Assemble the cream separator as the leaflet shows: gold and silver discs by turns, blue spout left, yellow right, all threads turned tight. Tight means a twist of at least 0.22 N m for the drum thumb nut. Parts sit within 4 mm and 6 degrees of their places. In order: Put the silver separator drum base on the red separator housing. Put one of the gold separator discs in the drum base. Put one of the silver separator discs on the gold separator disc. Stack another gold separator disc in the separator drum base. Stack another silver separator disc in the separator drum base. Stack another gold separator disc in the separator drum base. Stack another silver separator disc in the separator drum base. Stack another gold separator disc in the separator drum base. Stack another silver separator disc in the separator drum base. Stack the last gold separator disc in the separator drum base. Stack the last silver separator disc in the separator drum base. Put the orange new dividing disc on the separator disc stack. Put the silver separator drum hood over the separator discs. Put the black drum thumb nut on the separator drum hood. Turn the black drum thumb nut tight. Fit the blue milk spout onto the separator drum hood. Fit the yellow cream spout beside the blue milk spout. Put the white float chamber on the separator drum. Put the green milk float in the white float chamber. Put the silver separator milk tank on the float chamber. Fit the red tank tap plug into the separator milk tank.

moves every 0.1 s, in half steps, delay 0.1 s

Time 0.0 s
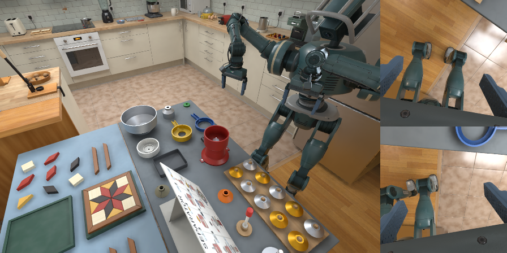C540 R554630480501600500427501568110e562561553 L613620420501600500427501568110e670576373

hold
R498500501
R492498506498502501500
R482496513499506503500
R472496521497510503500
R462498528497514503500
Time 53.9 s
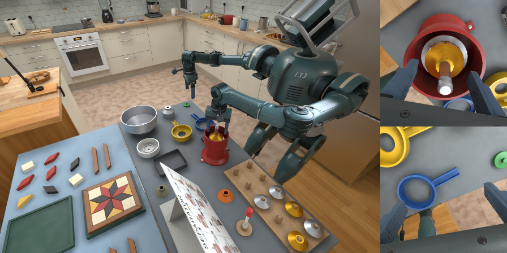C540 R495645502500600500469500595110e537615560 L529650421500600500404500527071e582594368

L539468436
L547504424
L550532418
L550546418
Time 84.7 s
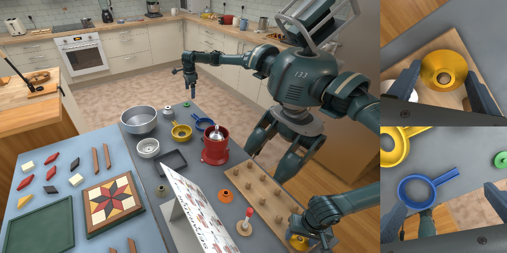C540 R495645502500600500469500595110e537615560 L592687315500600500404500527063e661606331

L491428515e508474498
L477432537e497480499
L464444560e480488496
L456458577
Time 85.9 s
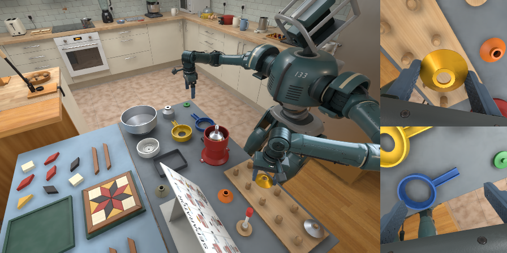C540 R495645502500600500469500595110e537615560 L566658359500600499404500527063e638598331

L448468589
L448466588
L446466588
L446468588e416478543
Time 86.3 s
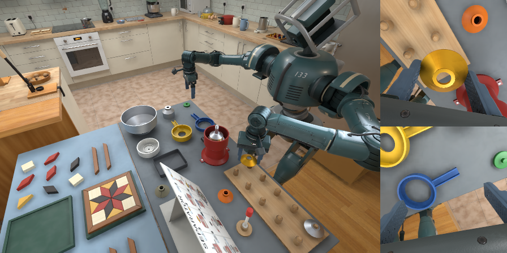C540 R495645502500600500469500595110e537615560 L555651378500600500404500527063e620595336

L448466588e422478546
L448466588e422478555
L448468589502500499500e426480560
L448468589
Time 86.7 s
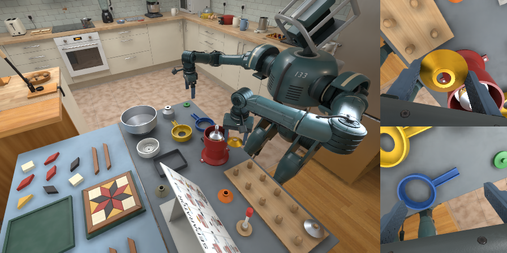C540 R496645502500600500469500595110e537615560 L543644397500600499404500527063e602590346

L448472588
L448486583
L455502575
L468512554
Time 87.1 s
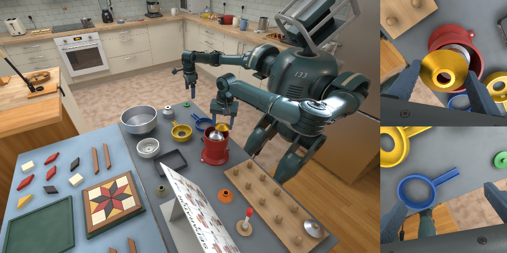C540 R495645502500600500469500595110e537615560 L532639416501600500404501527063e587587362

L482514532
L492508512
L497502503
hold
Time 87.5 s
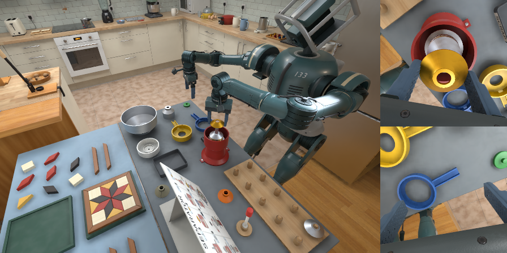C540 R495645502500600500469500595110e537615560 L529641422500600500404500527063e582588370

hold
L499510498
L499520498
L499528498
L500532500
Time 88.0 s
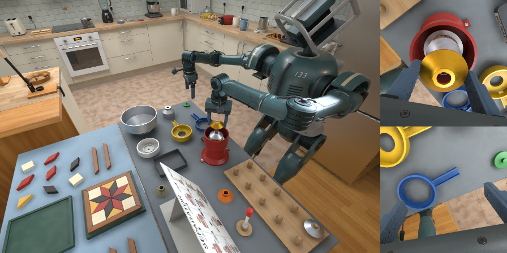C540 R495645502500600500469500595110e537615560 L528643422500600500404500527063e582589369

L500538500
L500542500
L500540500
L500536500
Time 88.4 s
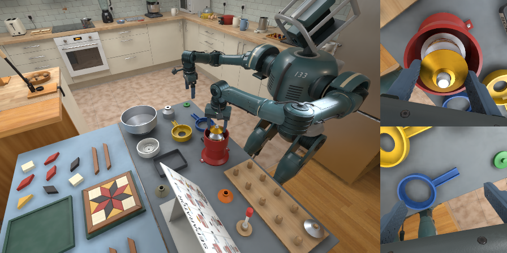C540 R495645502500600500469500595110e537615560 L528652422500600500404500527063e582594369

L500528500
L500518500500500500510
L500508500500500500508
L500502500
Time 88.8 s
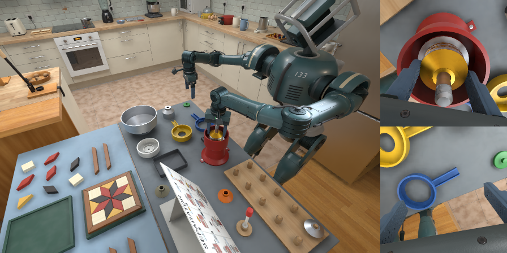C540 R495645502500600500469500595110e537615560 L528658422500600500404500527068e581597369

hold
hold
hold
L500486500
L503470497
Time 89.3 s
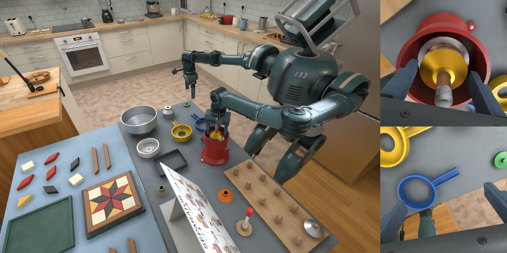C540 R495645502500600500469500595110e537615560 L528658422500600500404500527071e581597369

L508444490
L518426481
L532430464
L548452445500500500500
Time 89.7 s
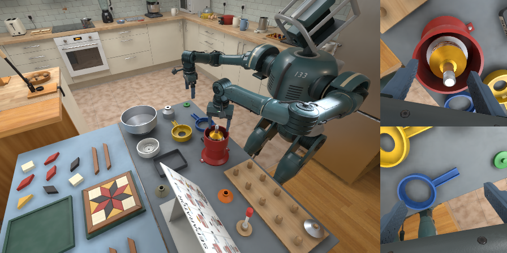C540 R495645502500600500469500595110e537615560 L531645419500600500404500527071e583591367

L560484429
L567510421500500500506
L569526420e575508428
L567534421
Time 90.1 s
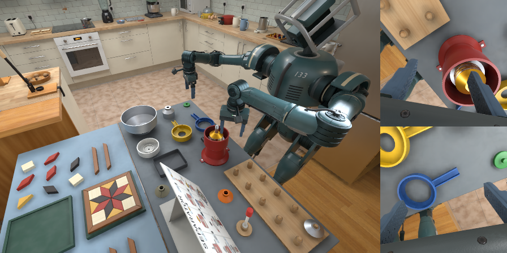C540 R495645502500600500469500595110e537615560 L544643404499600500404499527076e596589352

L567536421
L567536421
L567534421
L567534421
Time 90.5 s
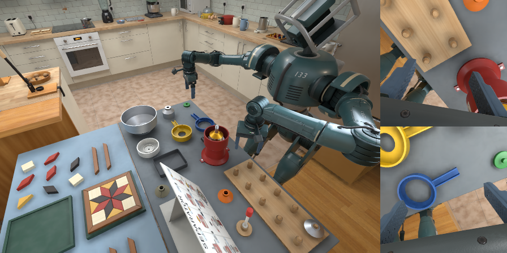C540 R495645502500600500469500595110e537615560 L559650386499600501404499527077e614593339

L568536423
L567534421
L567534421e603510484
Re500500500 L565534422e600508492
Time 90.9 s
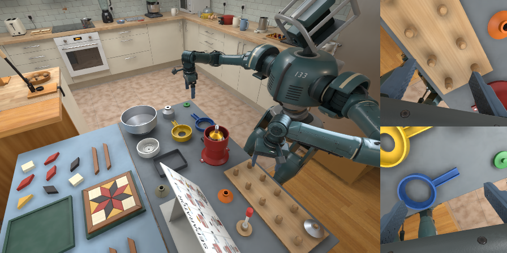C540 R495645502500600500469500595110e537615560 L574658369500600501404500527077e636598331

L565534422e598512497
L567534421e595510505
L567536421e591508511
L567534421
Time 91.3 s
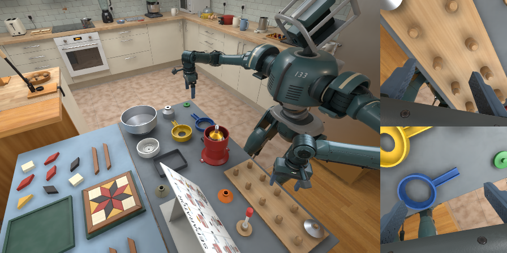C540 R496645502500600500469500595110e537615560 L588665352500600501404500527077e658600331

L567534421
L565534422498500501500
L563532425
L557528432
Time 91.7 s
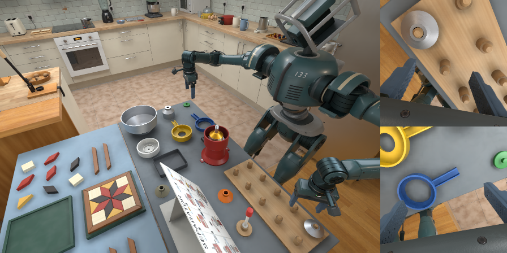C540 R495645502500600500469500595110e537615560 L603673335499600501404499527077e675601335

L542520452
L524512471
L511506486
hold
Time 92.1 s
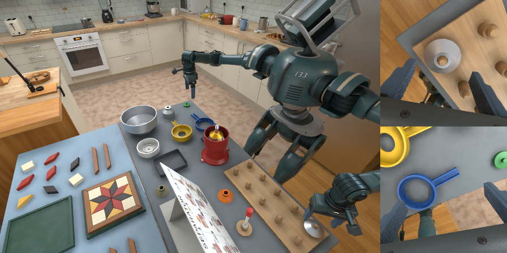C540 R495645502500600500469500595110e537615560 L611677326499600501404499527077e682601338

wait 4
L498500501
hold
L498500501
hold
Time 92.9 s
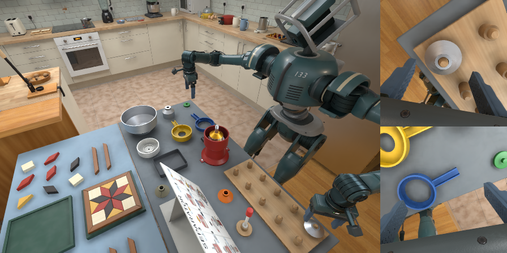C540 R495645502500600500469500595110e537615560 L611677326499600500404499527077e682601338

hold
L501508502
L501516502
L500530500
L499540498
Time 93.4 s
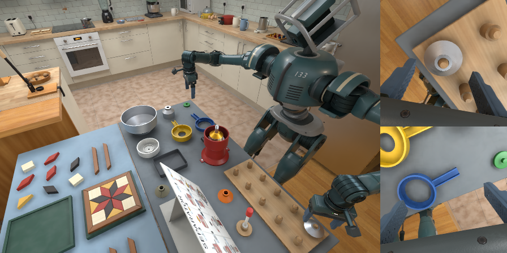C540 R495645502500600500469500595110e537615560 L611679326500600500404499527077e682601338

L502542499
L502534499
L500522500
L498514501500500500480
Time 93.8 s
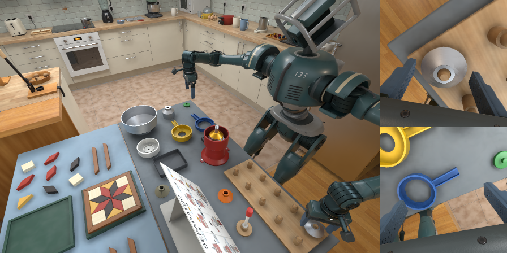C540 R496645502500600500469500595110e537615560 L611687326500600500404499527077e680602337

L500508500
L500504500
L500502500
hold
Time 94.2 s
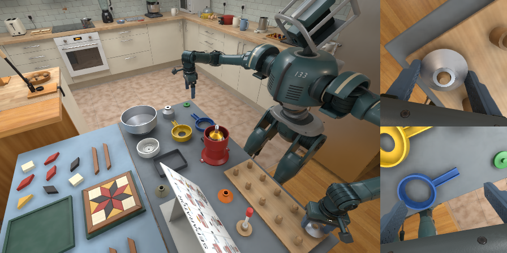C540 R495645502500600500469500595110e537615560 L611689326500600500404500527063e679602336

hold
hold
L500502500500500500490
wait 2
L500488500
L501470502
L496444506
L489428514
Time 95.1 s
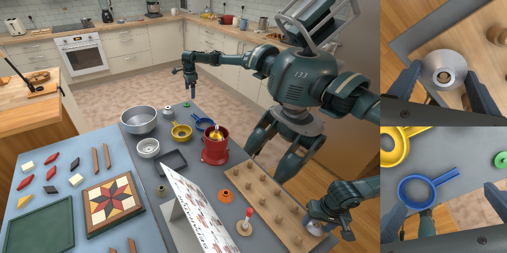C540 R495645502500600500469500595110e537615560 L611684326500600500404500527063e680602337

L469432534
L452444555
L440456571
L435464578e434496475
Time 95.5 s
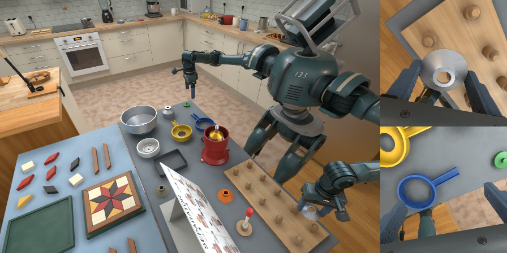C540 R495645502500600500469500595110e537615560 L603670335500600500404500527063e679601336

L431466580e423492476
L431466580e415492477
L433468579e410492486
L433468579e404488491
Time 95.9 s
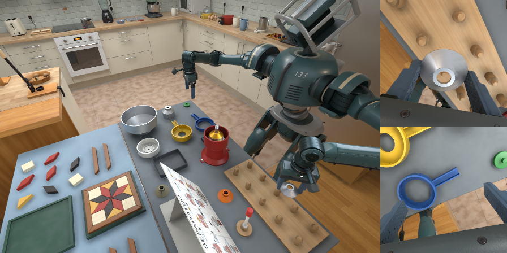C540 R496645502500600500469500595110e537615560 L588663353500600500404500527063e662600331

L431466580e402482497
L433466579
L433466579
L431466580
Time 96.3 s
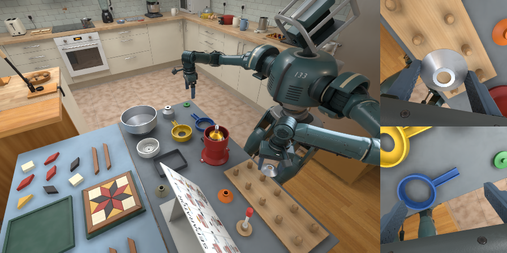C540 R495645502500600500469500595110e537615560 L574656370500600500404500527063e641597331

L431466580
L433466579
L433466579502500499500
L431466580
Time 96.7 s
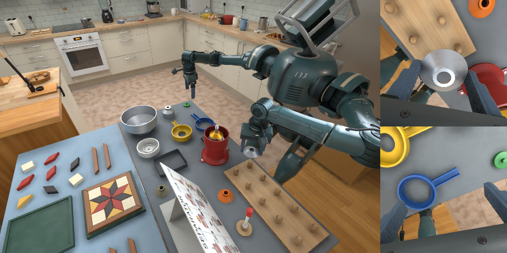C540 R495645502500600500469500595110e537615560 L559648387500600500404500527063e618593337

L434466581e416474556
L433468579
L431470580
L431474580
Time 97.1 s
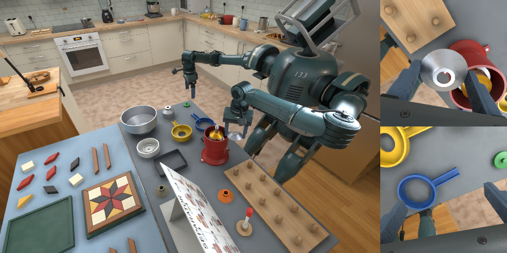C540 R496645502500600500469500595110e537615560 L544641404501600500404501527063e599588349

L436490576
L443506568
L458514548
L473514528
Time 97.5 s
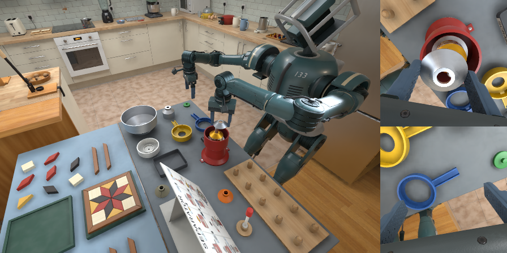C540 R495645502500600500469500595110e537615560 L531640420501600500404501527063e585587366

L488510512
hold
hold
hold
hold
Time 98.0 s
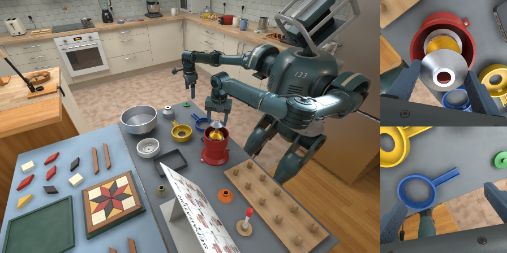C540 R495645502500600500469500595110e537615560 L528641423500600500404500527063e582588370

hold
L501500497
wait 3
L500508500
L502518499
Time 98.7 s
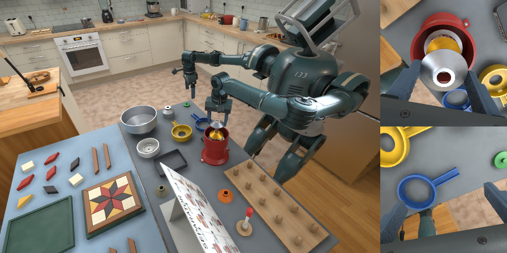C540 R495645502500600500469500595110e537615560 L528641422500600500404500527063e582588370

L502528499
L500532500
L500536500
L500538500
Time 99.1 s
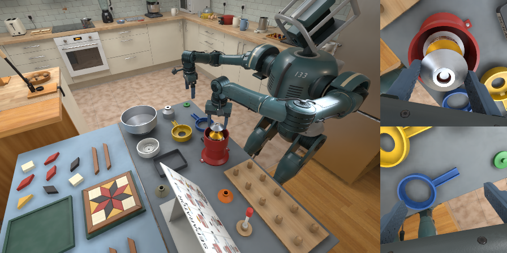C540 R495645502500600500469500595110e537615560 L529647422500600500404500527063e582591369

L500538500
L498534501
L498526501
L500518500500500500510
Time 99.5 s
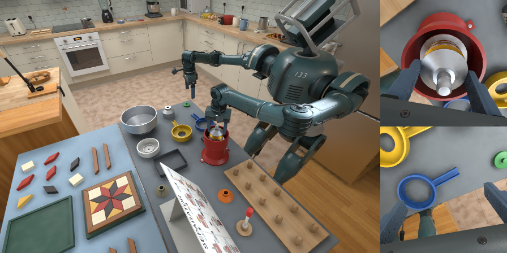C540 R495645502500600500469500595110e537615560 L528655422500600500404500527063e581595369

L500508500500500500508
hold
hold
hold
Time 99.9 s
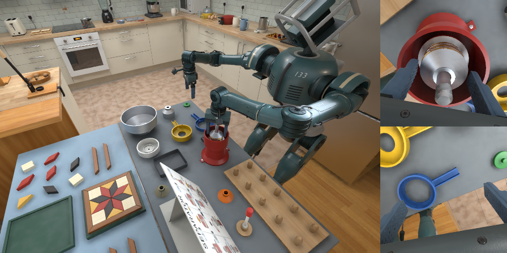C540 R495645502500600500469500595110e537615560 L528657422500600500404500527071e581596369

hold
L500488500
L502472499
L503448497
L502432490
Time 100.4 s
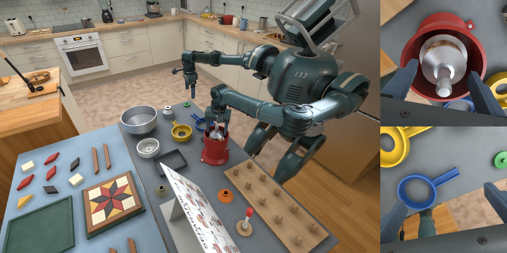C540 R495645502500600500469500595110e537615560 L529653422500600500404500527071e582595369

L501436478
L505456463500500500473
L507490442
L508520426
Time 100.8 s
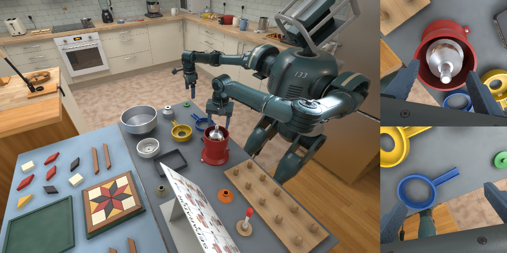C540 R495645502500600500469500595110e537615560 L529641416500600500404500527063e584589366

L508544417
L508556417
L508560417
L508562417
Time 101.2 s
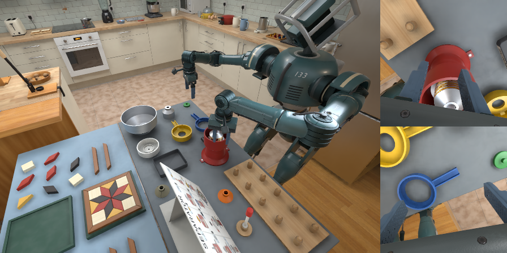C540 R495645502500600500469500595110e537615560 L531651398500600500404500527044e591593356

L508562417e535522466
Re500500500 L508562417
L508560417
L509560419
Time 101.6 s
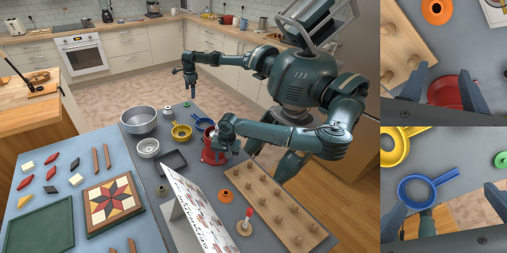C540 R495645502500600500469500595110e537616560 L533664380500600500404500527044e599599348

L508558426
L507550433
L506536451
L502520471
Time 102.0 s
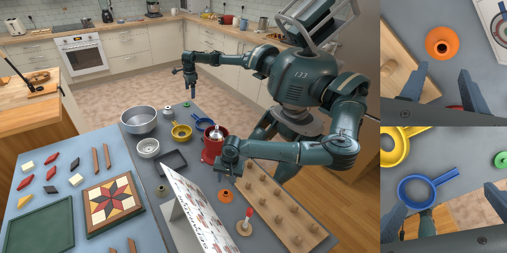C540 R495645502500600500469500595110e537615560 L535676365500600500404500527044e605605344

L500508487
hold
hold
hold
hold
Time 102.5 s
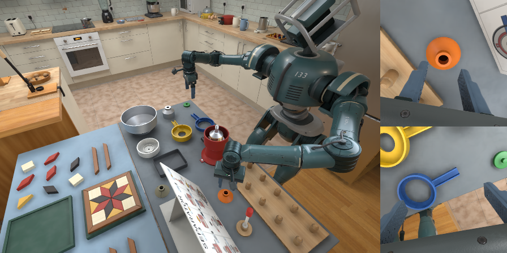C540 R495645502500600500469500595110e537615560 L535678362500600500404500527044e606606343

hold
L499500503
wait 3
L500508500
L500518500
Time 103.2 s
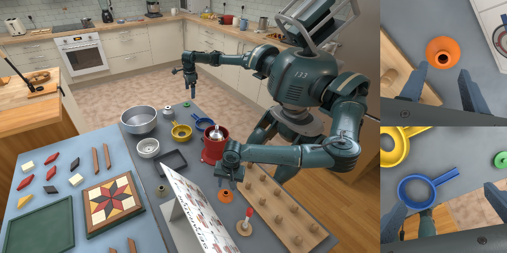C540 R495645502500600500469500595110e537615560 L535678363500600500404500527044e606606343

L502532499
L502542499
L501542497
L499534498
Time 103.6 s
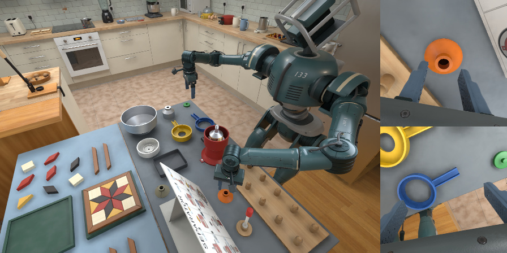C540 R495645502500600500469500595110e537615560 L535684363500600500404500527044e605609344

L500524500
L500516500500500500475
L500508500
L500504500
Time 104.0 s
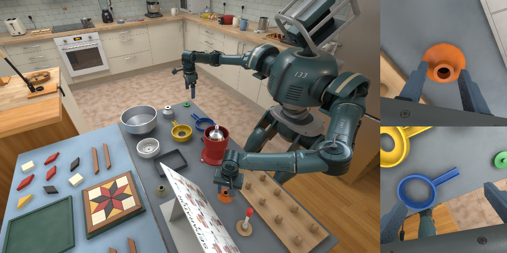C540 R495645502500600500469500595110e537615560 L535690362500600500404500527043e605612345

hold
hold
hold
hold
L500500500500500500490
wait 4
L502502499
hold
hold
hold
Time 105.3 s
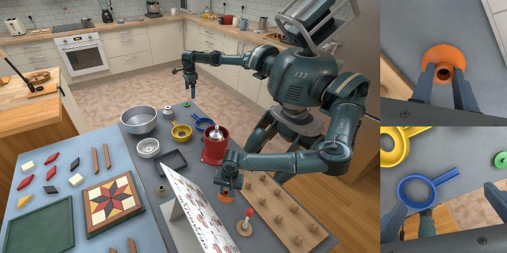C540 R496645502500600500469500595110e537615560 L535690362500600500404500527026e605612345

L500490500
L499476503
L497452508
L499432516
L496420530
